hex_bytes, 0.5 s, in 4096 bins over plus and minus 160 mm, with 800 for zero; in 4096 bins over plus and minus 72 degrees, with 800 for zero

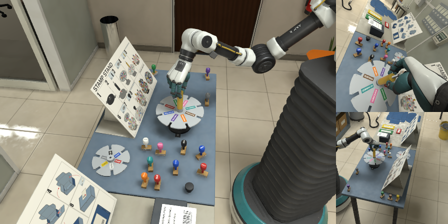R 43 688 796, 0 100 1, -57 0 -82, 17, tips 15 32 123, 24 64 125, 6 65 125, -10 40 63, -21 39 57. Base. Camera 888, -1 71 71, 100 1 0

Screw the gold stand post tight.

8138108007FC80EDECF987FD8048007FE7F37FE7FA7F27FB8028047C77F980F7CF800800800
